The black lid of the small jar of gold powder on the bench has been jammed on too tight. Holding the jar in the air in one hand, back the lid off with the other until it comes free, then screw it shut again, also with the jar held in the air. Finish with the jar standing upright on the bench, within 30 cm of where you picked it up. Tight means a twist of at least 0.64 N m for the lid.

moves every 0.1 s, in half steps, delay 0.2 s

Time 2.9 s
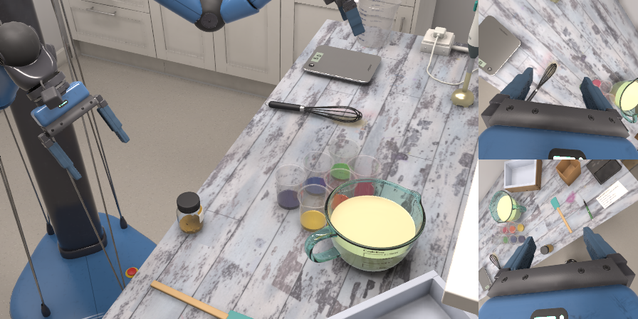C541 R434662445548584476426524437094e358661502 L567678590539592495512490401094e475665590

hold
R499502503507512496500 L486502492500498500500
R500506507516528492500 L466508483503496501500
R501508513528548488500 L440516471506494499500
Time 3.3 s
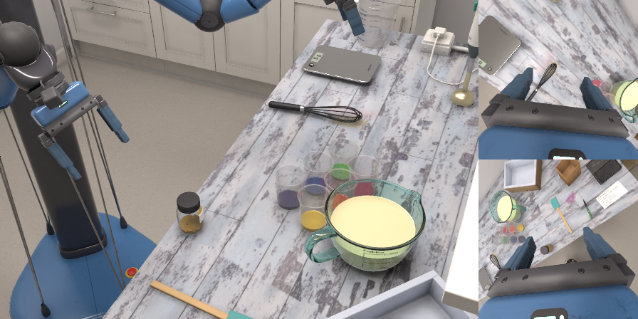C541 R434662445548584475425525438094e358661502 L567678590539592496512490401094e475665590

R500512516538568481500 L419522460508492498500
R500514519545580477500 L407528452510492496500
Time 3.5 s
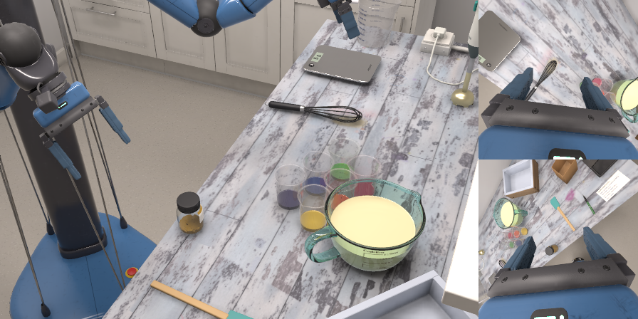C541 R434663446548584476421530447094e358662503 L564679588539592497513491401094e473668589

R501516521549584477500 L403528449511492491500
R501516521549586477500 L403530449510492489500
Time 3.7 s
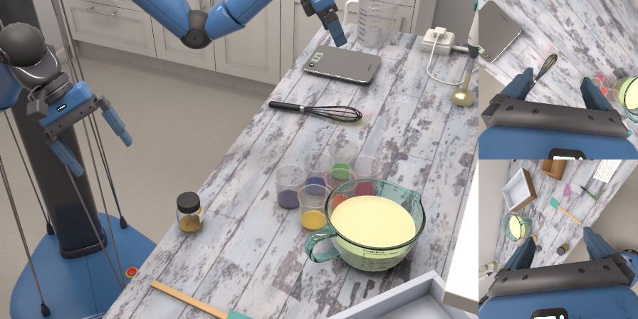C541 R435664448548584475412544482094e358663504 L552682582541591502517494402094e466675585

R501514521549586477500 L405532448511492491500
R502514522549586477500 L405532448512494493500
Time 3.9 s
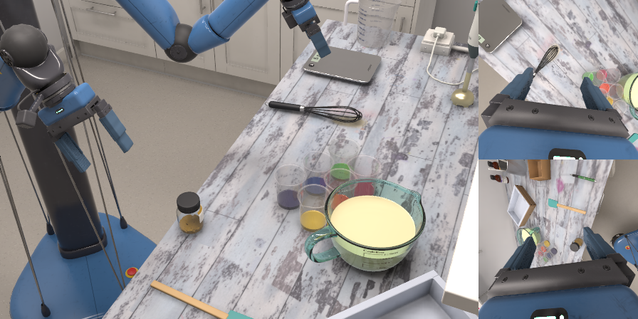C541 R435666450547585476417552519094e358664506 L542685577545589507520498402094e457682582

R502516522546586476500 L404534446511494495500
R501516521546588476500 L405534445512496493500
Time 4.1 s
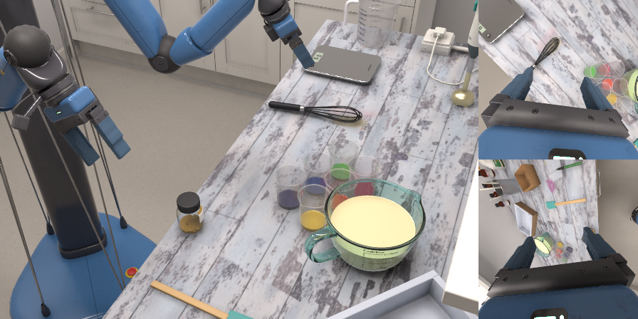C541 R435668453547585476434552554094e358666507 L531689571548587512522501403094e446688579

R499514522549588477500 L407534444512500488500
R499514522548586475500 L407536444509502485500
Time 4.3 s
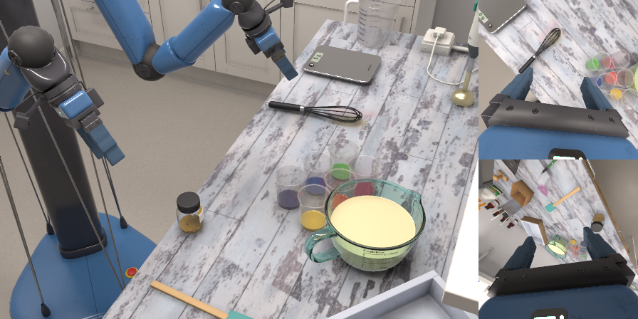C541 R435670455547585475461545580094e358667509 L520693565549585517525505403094e436692577

R499514522546586476500 L410536445510504482500
R499514522546588476500 L413536443508508479500
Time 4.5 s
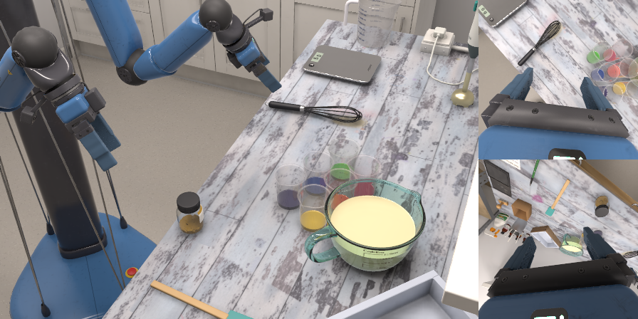C541 R435671457546585475494530595094e357669510 L510696559554582520524508403094e425696577

R499514522546588476500 L416538439507510477500
R499516522546588476500 L417540438506514475500
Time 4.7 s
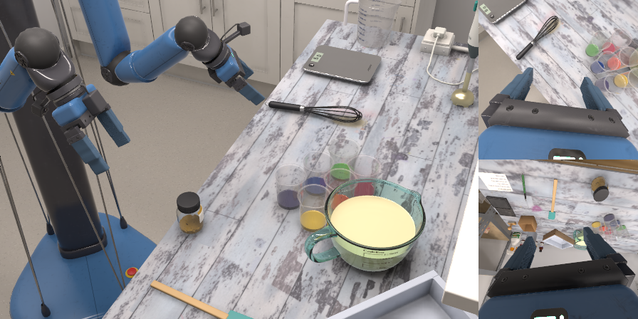C541 R435673460546585475528512595094e357670512 L500700552561576522523510403094e414698581

R499514522546588476500 L419542437504518472500
R499512522546588476500 L421544433501522471500
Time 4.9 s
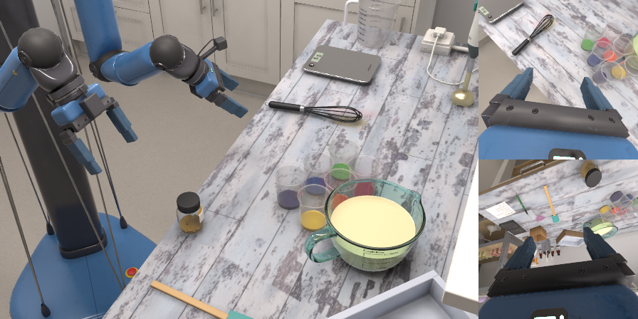C541 R435675462545586475559493581094e356671514 L491704546568570521520510403094e406698587

R499514522546588476500 L422546430498528471500
R498516520545588475500 L426548428497534472500
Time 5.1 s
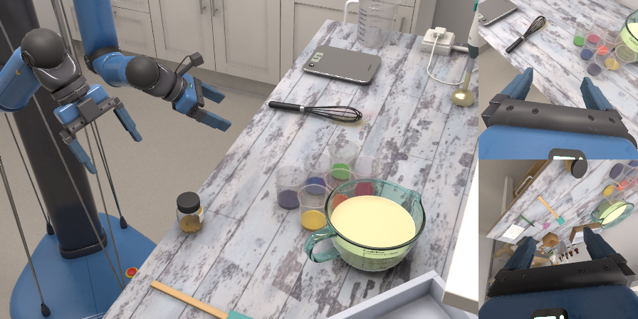C541 R435676464545586475580474554094e356673515 L482709539577561517514510401094e401698594

R496514521545588475500 L430548428493538474500
R496512521545588475500 L437548431492540475500
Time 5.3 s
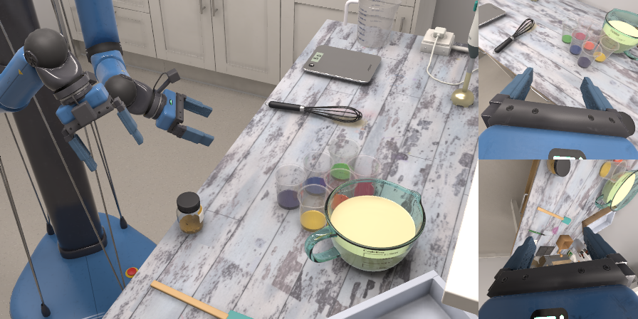C541 R435678466544586475588463528094e355674517 L475713533584554510507508401094e401697601

R496514521545588475500 L443548434491542477500
R498512520544586476500 L451546436488542481500
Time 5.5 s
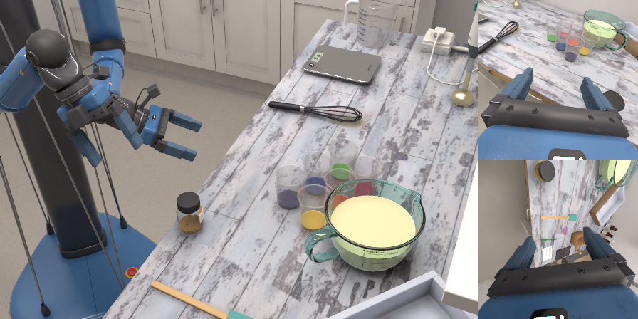C541 R435680469544586475585451481094e354675519 L465719523590542493490505401094e402696606

R497512518543582478500 L455544438488544484500
R496510517535570481500 L458544443490544487500
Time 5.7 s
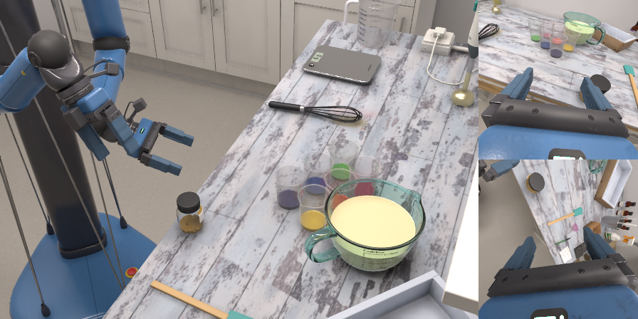C541 R434681471544586475568450447094e353677520 L459724516591534477474503403094e405696609

R498506513526552484500 L463542448492544491500
R498504508515530491500 L471534457494538494500
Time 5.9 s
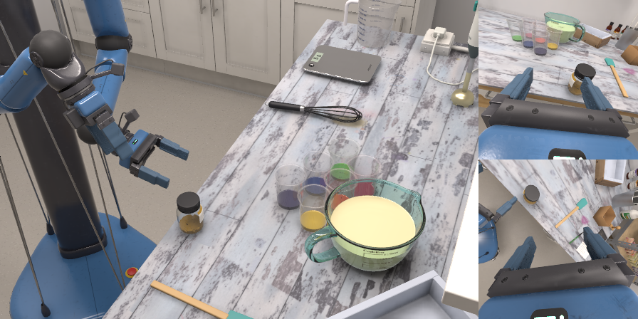C541 R434683473543587475544455422094e353678521 L454729510588527461459501409094e406695610

R499502503506512499500 L479526470495528496500
L490516483499518498500
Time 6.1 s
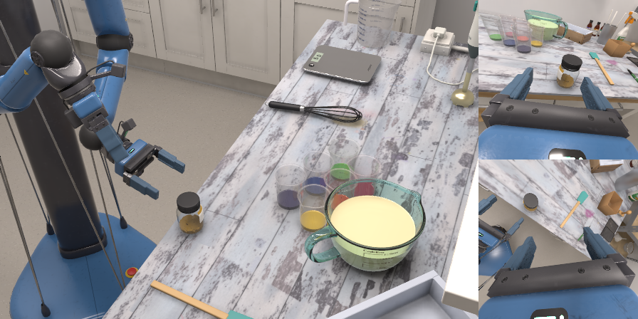C541 R434683474544586475528460413094e352679523 L450733504581523446445500417094e407695611

R500500500500500500500 L498508492
hold
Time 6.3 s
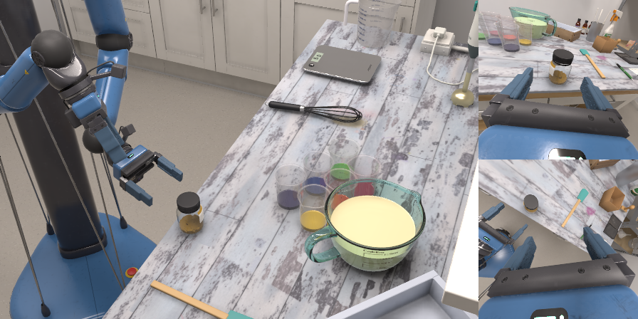C541 R434683475543587475525461411094e352679523 L448735502576521439438500422094e406695612

L500500500
hold
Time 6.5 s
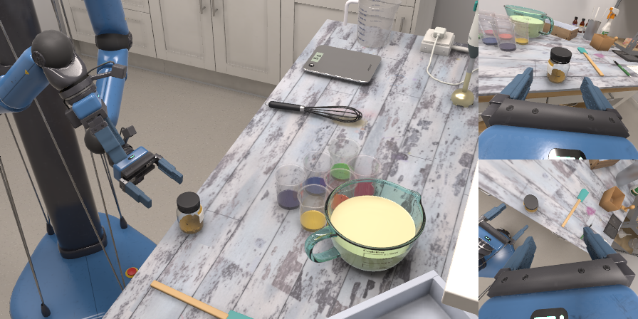C541 R434683475543587475525461411094e352679523 L448736501575521438436500423094e406695612

L509504495
L520512483
L535520469
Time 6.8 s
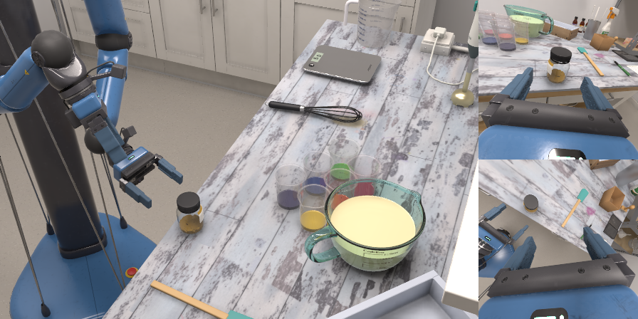C541 R434683475543587475525461411094e352679523 L448736501575521438436500423094e406695612

L547524457497500499500
L552524454
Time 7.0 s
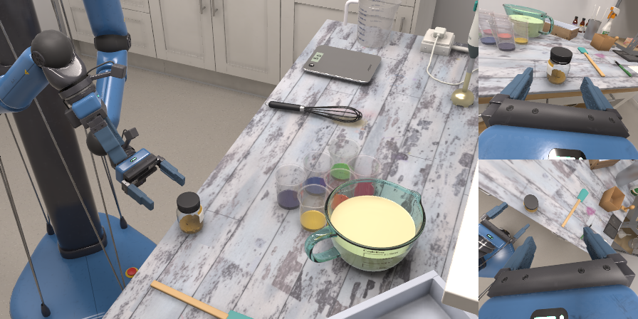C541 R434683475543587474525461411094e352679523 L450737499575521438436500423094e405695610

L548518456
L540510466
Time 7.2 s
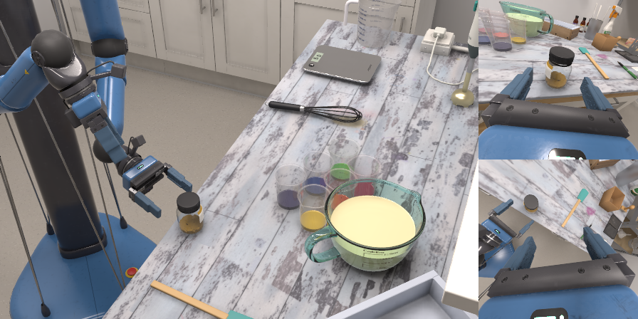C541 R434683475543587474525461411094e352679523 L456740495575520437436500423094e403697605

L530506477
L518502487
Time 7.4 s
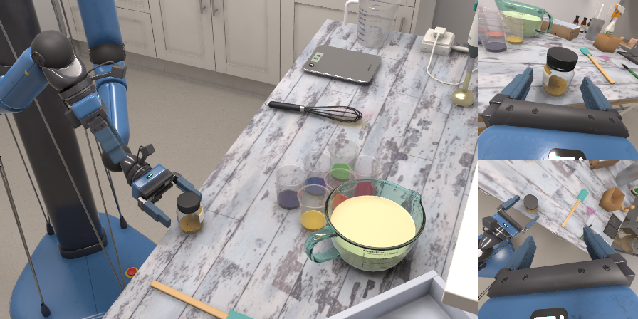C541 R434683475543587475525461411094e352679523 L461742489575520437436500423094e403698598

hold
hold
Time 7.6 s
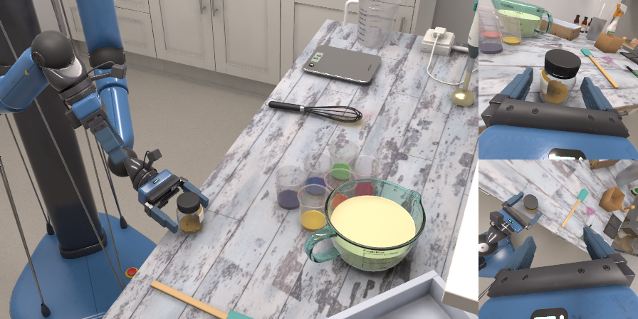C541 R434683475543587475525461411094e352679523 L465743487575520437436499423094e404698594

hold
hold
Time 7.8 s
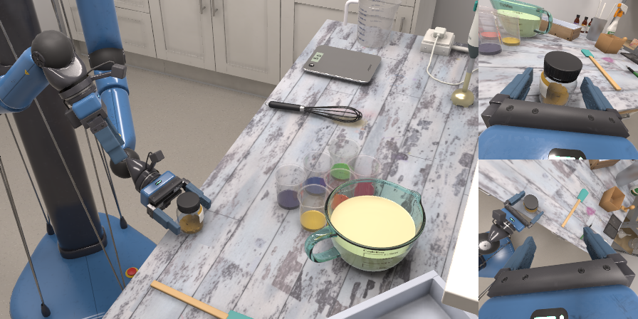C541 R434683475543587475525461411094e352679523 L466743486575520437436499423094e404698594

L500500500500500500460
L500500500500500500460
L500500500500500500460
hold
L500498500500500500460
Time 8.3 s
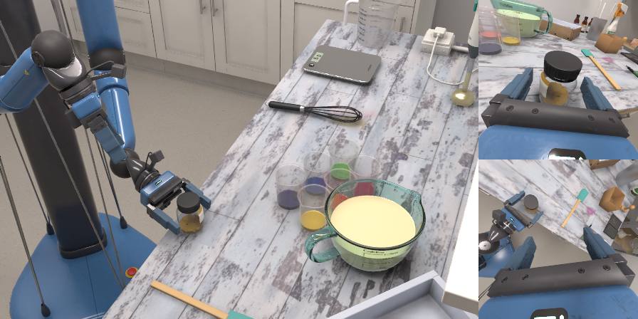C541 R434683475543587475525461411094e352679523 L465743486575520437436499423094e404698594

L500498500500500500460
L500500500500500500460
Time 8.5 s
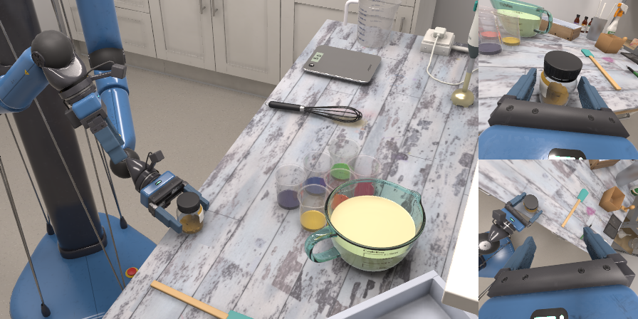C541 R434683475543587475525461411094e352679523 L465743486575520437436499423074e404698594

L500500500500500500490
R499498503500500500478 L500496500500500500490
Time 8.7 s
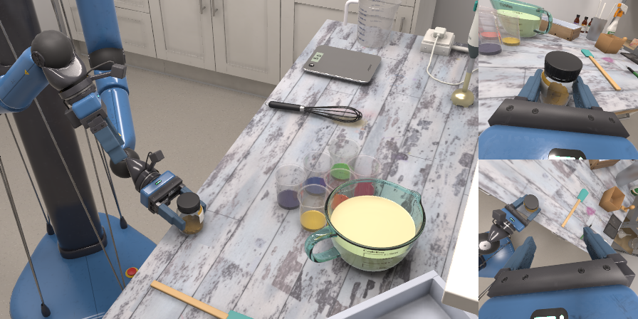C541 R434683475543587475525461411094e352679523 L465743486575520437436499423059e404698594

R502500515502498499500 L498480501500500500490
R504502530 L494458501
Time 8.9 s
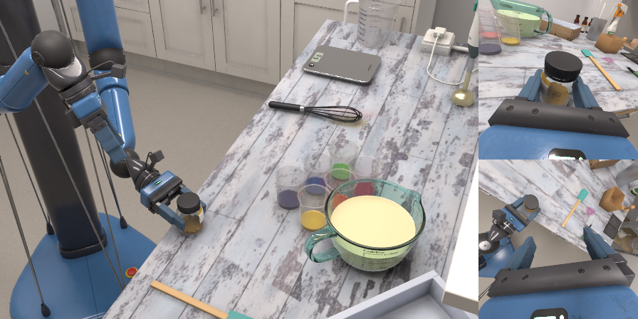C541 R434683475543587475525461411094e352679523 L465743486575520437436500423059e404698594

R504502545502498499500 L483436503
R504500556503496498500 L470426504
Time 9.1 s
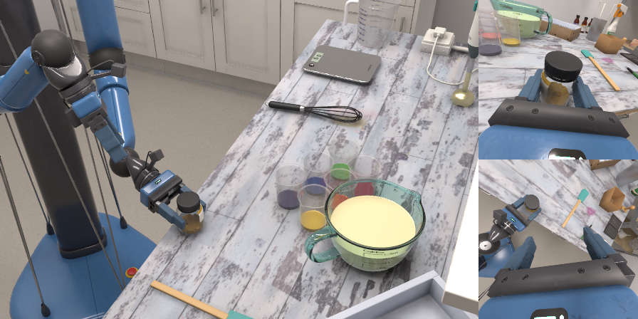C541 R434683476543587475526462411094e352679523 L465741486575520437436500423059e404698594

R504500561505496497500 L447438505
R504500556 L433460506
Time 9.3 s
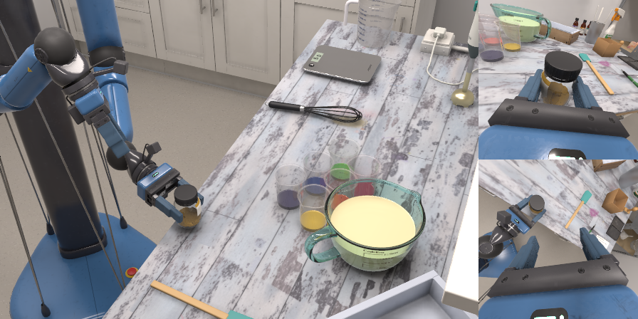C541 R435684481544587476526462411074e352680525 L464734486575521437436500423059e403698597

R502500541502498499500 L441482503
R501500528502498499500 L461498501
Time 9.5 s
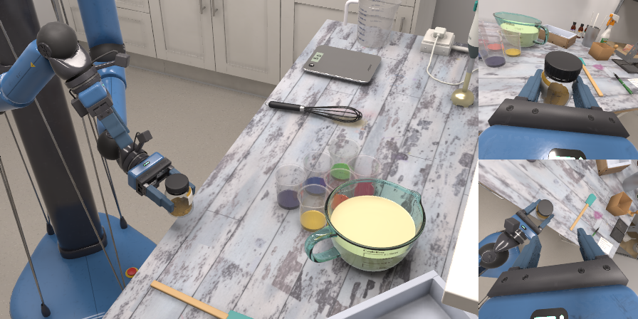C541 R435684487545586478527463411072e351681528 L458727487575521437436499423059e403697601

R501502513503498501500 L481502500
L494502499
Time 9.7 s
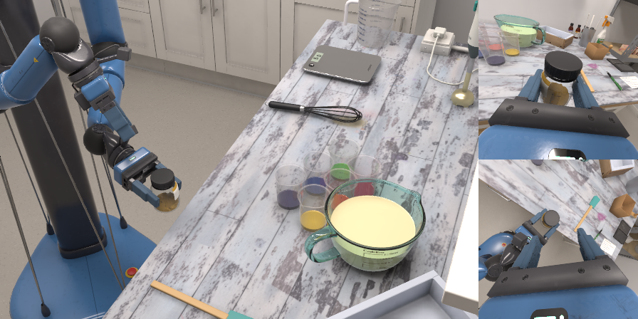C541 R435684492546586479528464411072e351682530 L451725488575520437436500423059e405697602

hold
hold
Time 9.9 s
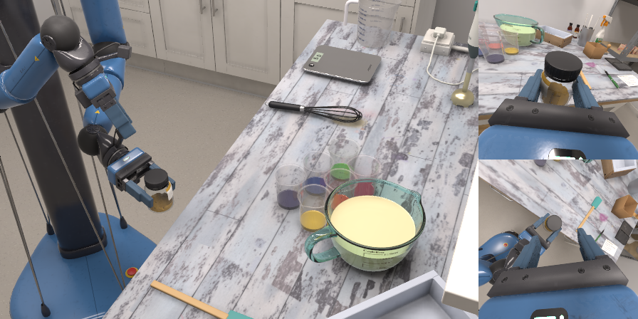C541 R435684494546587480528465411072e351682531 L449725488575520437436500423059e405697603

R511504495504500507500
R527512490507500515500
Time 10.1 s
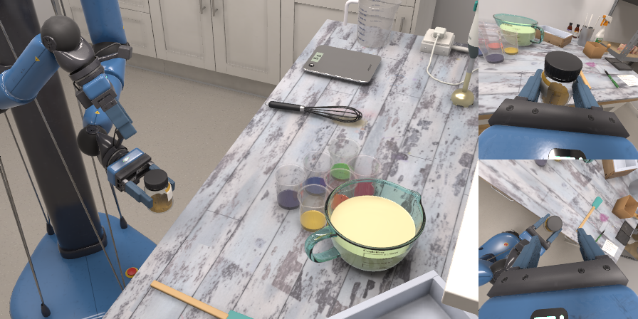C541 R436684494546587480528465411072e351682531 L449725487575520437436500423059e405697602

R536524485510500524500
R538538486513500532500
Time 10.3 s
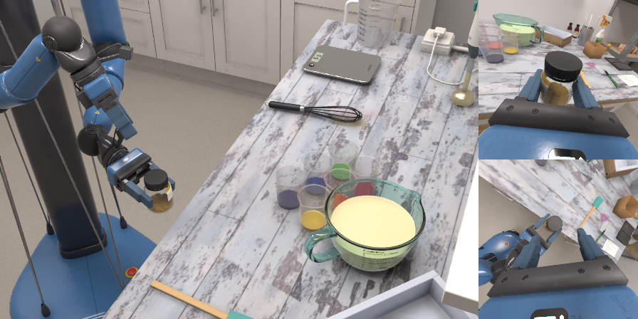C541 R436684494544588482529467410072e352681530 L449725487575520437436500423059e405697602

R532548487514500534500
R523554491514500534500
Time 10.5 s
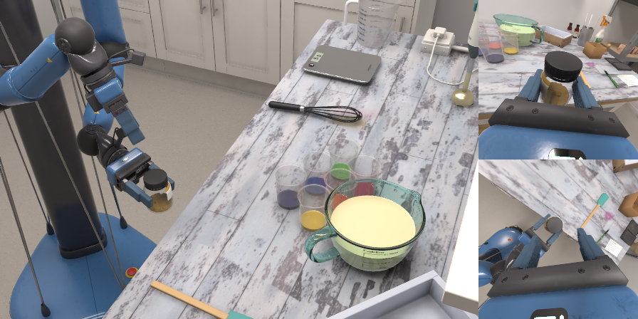C541 R440687492536592485532473409072e358677528 L449725487575520437436500423059e405697602

R511558495514500531500
R504562500513500529500
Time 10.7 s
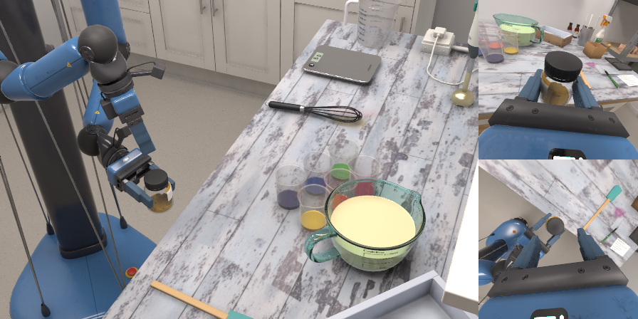C541 R444693491523597490535482408072e364670525 L449726487575520437436500423059e405697602

R500570500508502521500
R500570500504500510500
